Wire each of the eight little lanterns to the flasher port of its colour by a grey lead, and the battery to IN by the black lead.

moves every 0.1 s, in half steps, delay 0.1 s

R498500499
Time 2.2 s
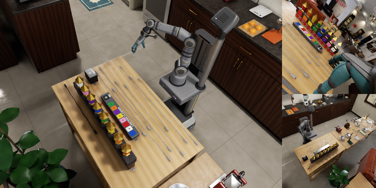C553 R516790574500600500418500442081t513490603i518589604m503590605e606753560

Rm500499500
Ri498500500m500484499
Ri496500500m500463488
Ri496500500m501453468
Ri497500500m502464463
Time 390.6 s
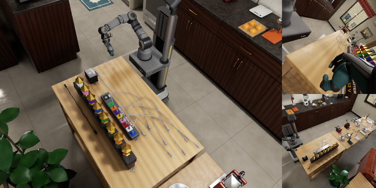C553 R455842612494600496558500418014t515521591i514558592m505536563e497798687

hold
hold
hold
R489496486499500502500t500501500i500499500
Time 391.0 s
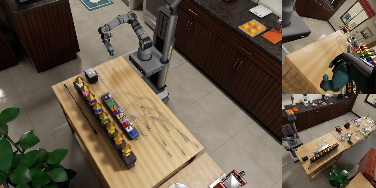C553 R455842612494600496558500418014t515521591i514558592m505536563e497798687

R479492470t500503500i500497500
R461486445497500505500t500503499i500498499
R445482426495500506500t500505498i501496498m500500498
R434476409494500508500t500503500i501496500m500501500
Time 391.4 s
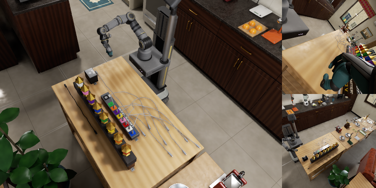C553 R451841607493600495558500418010t515523591i514556591m505536562e494797684

R427474399493502510500i500496501m500500501
R426474394493502510500t500502501i500496501m500500501
R424478393492502512500t500502500i500495500
R426496401493500510500t500502500i501495500
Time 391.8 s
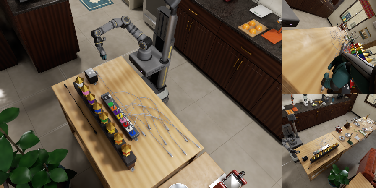C553 R439837590488599492558500418005t515526591i515551592m505537563e483798671

R432518412493500510500t500503500
R444546434t500503500
R455566455t500504500i500499500
R465578471t500500499i500498499
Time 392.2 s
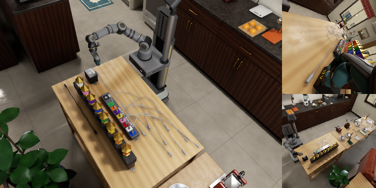C553 R428841576484598488558500418000t515529591i516547592m505537562e475803655

R474580480t500503498i500496498m500500499
R480574486t500500499i500499499m500500499e482542491
R485568490t500504499i500497499
R491558496t500501501i500502501m500500501
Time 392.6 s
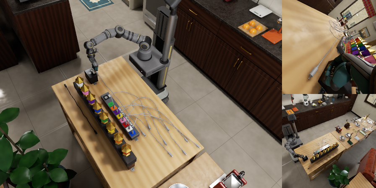C553 R424854572484598488558500418000t515531590i516545591m505536562e472810650

R496548498
R504536504
R512528508
R520516514
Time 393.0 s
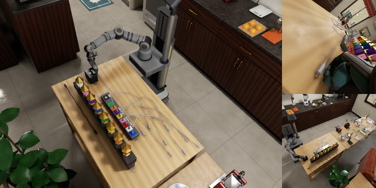C553 R423862572483598488558500418000t515532590i516547591m505536562e470814651

R526508520
R531500522
R531494522t500498500i499502500
R525472517500500500500
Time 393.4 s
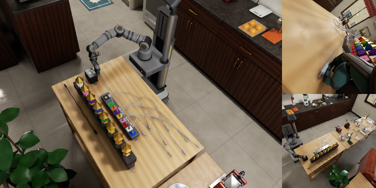C553 R427863575483598488557500418000t515532591i516547592m505536563e471813656

R513448509t500497500i499503500
R505428503t500497500i500503500
R502422501
R500430500t500497500i500502500
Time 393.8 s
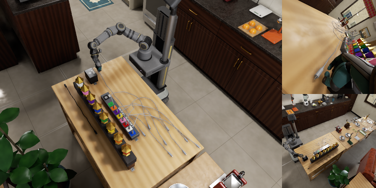C553 R430857577483598488557500418001t515530591i515550592m505536563e473808660

R500442500
R500466500
hold
hold
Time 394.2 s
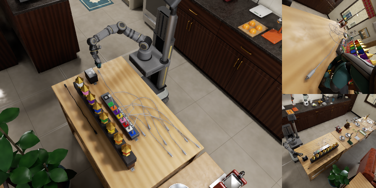C553 R430846577483598488557500418004t515527591i515551592m505536563e475805658

hold
B500501500
B500509500
B499524499
B499540499
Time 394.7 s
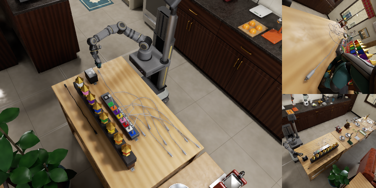C553 R431846576483598488557500418005t515527591i515551592m505536563e475804657

B498552499
B499557499
B499555498
B499546498
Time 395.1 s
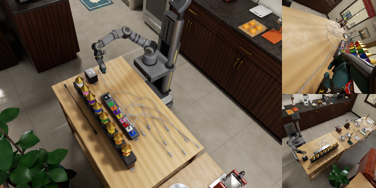C553 R442846562483598488557500418005t515527591i515551592m505536563e487805643

B499531499
hold
hold
hold
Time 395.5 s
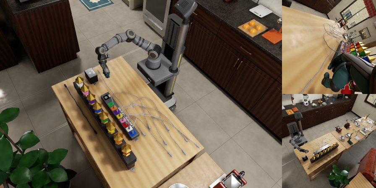C553 R450846550483598489557500418005t515527591i515551592m505536563e495804632

hold
hold
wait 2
R498498504501506503500
R497498505503512504500i500501500
